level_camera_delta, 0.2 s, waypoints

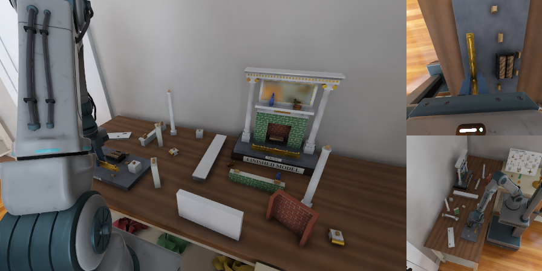R -400 460 574, 1 100 -1, 42 0 91, 13. Base. Camera 525, -1 52 85, 100 2 0

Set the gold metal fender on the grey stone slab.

R490510501500498500487 B500500500
